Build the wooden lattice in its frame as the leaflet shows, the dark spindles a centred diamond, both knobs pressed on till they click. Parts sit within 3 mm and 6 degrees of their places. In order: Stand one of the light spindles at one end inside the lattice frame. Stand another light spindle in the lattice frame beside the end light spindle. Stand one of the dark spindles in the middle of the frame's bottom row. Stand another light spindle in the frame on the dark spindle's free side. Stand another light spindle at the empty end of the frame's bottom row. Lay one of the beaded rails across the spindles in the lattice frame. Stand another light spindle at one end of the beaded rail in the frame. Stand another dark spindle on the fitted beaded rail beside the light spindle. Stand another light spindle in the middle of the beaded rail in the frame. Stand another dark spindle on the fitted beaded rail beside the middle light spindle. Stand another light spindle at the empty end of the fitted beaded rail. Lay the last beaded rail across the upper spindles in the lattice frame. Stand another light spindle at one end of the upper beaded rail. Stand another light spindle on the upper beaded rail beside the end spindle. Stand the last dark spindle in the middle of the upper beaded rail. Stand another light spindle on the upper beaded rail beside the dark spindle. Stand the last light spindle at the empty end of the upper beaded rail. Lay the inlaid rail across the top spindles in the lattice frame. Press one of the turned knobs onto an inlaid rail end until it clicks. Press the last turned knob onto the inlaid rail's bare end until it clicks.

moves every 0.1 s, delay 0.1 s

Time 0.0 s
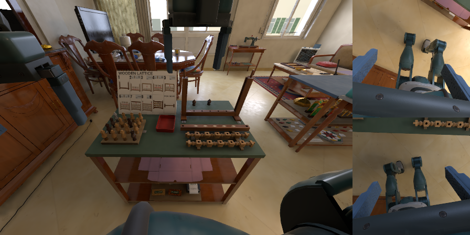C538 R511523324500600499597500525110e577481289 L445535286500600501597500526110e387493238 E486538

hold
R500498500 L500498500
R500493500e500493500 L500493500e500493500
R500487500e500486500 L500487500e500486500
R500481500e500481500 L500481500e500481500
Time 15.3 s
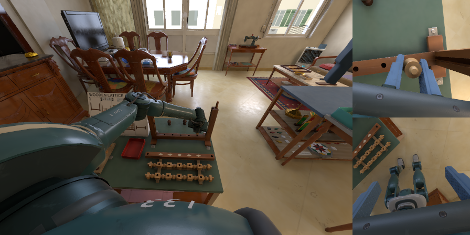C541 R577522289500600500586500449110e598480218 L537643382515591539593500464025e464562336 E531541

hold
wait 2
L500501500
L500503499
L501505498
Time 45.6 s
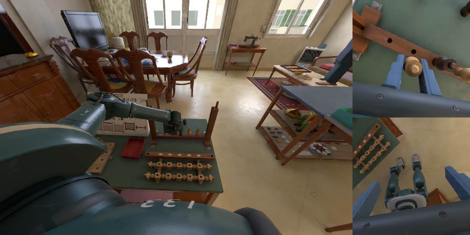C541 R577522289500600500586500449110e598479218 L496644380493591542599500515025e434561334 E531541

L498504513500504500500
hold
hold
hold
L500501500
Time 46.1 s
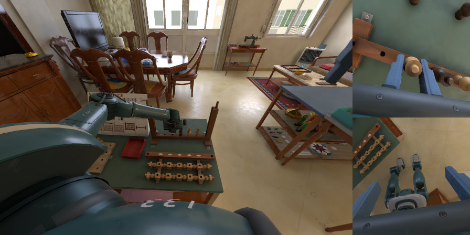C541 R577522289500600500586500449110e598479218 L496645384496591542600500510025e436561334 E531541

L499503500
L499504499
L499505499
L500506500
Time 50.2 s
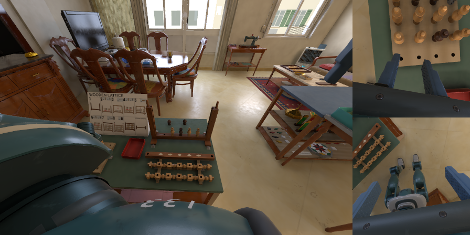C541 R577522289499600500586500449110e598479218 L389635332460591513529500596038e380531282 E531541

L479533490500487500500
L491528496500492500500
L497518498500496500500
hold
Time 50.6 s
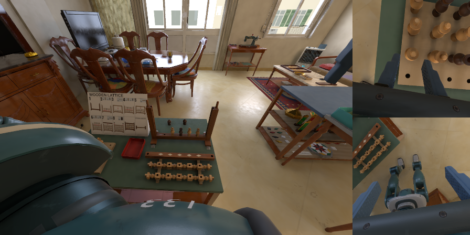C541 R577522289500600500586500449110e598479218 L382647328458591506514500599038e382534287 E531541

hold
L501500501
hold
hold
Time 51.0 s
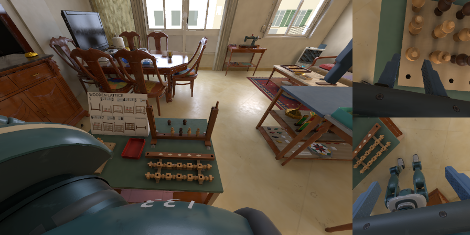C541 R577522289500600500586500449110e598479218 L382648328458591506513500599038e382535289 E531541

hold
L497504500
L494509501
L491516501
L490519501
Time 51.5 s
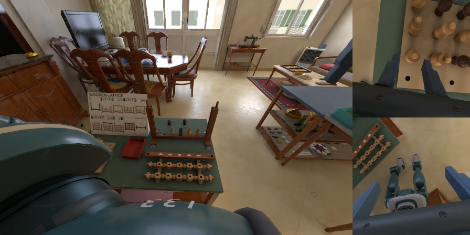C541 R577522289500600500586500449110e598479218 L381650328458591506513500599038e382536290 E531541

L492517501
L494513501
L497507501
hold
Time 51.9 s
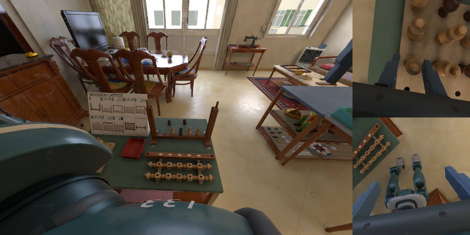C541 R577522289500600500586500449110e598479218 L377657328458591505513500599038e385539295 E531541

hold
L500499500500500500477
hold
L500500500
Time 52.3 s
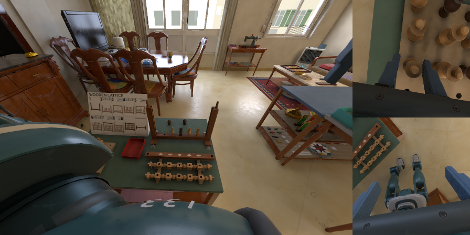C541 R577522289500600500586500449110e598479218 L377658329458591505513500599033e385540296 E531541

hold
L500499500
L500492500
L501482500
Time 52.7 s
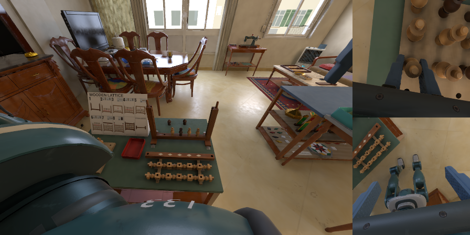C541 R577522289500600500586500449110e598479218 L377657329458591505513500599025e385540295 E531541

L502467500500503500500e489484472
L505456503500507500500e488479464
L515456507500512500500e492482469
L527461512499515501500e496487481
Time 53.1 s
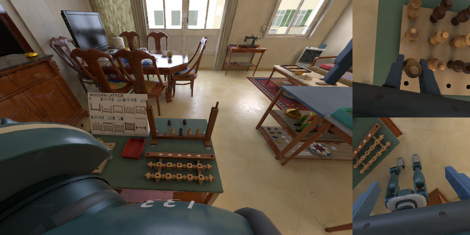C541 R577522289500600500586500449110e598480218 L378645329459591508518500598025e381534285 E531541

L538474517499515501500e499497497
L545487521500514500500e503508513
L549497523500513500500
L550501523500512500500
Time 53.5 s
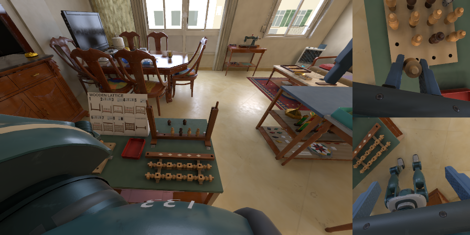C541 R577522289500600500586500449110e598479218 L393633336461590516538500592025e380532283 E531541

L550502523500512500500
L550502522500512500500
L549502522500512500500
L549502523500512499500
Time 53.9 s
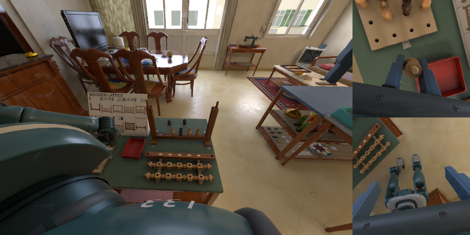C541 R577522289500600500586500449110e598479218 L411633344463590522552500585025e385539296 E531541

L549502522500512499500
L550502521500512500500
L550503521501512500500
L551503521500512500500e530514531
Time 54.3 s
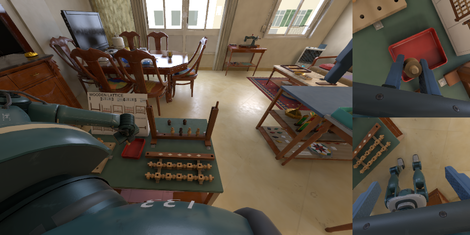C541 R577522289500600500586500449110e598479218 L433634353468591528566500575025e393547309 E531541

L551504520500511500500
L551504519500511500500
L550506516500512500500
L551507516500512499500
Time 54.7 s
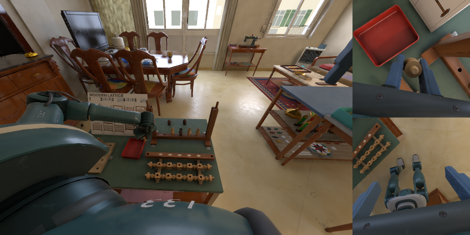C541 R577522289500600500586500449110e598479218 L457636363474591533579501561025e407554322 E531541

L550510517500513499500
L546512521500513500500
L531515530501513500500
L515517538500513499500
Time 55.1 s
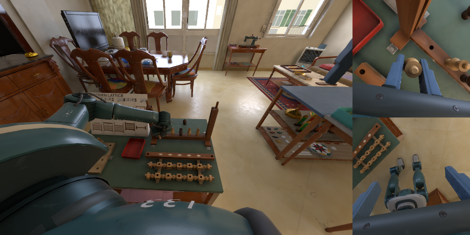C541 R577522289500600500586500449110e598479218 L478640371480591537589501545025e422560330 E531541

L502514533500511499500
L496509523500507499500
L495504512
hold
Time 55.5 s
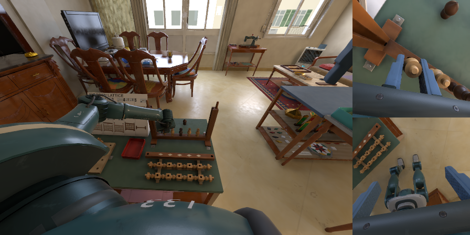C541 R577522289500600500586500449110e598479218 L482645383486591540595500532025e428562331 E531541

hold
hold
L500501500
L500503500
L500504500
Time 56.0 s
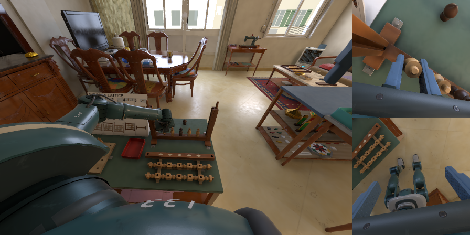C541 R577522289500600500586500449110e598479218 L481646385487591540595500531025e428562331 E531541

L499505500
L500506500
L500506500
L500506500
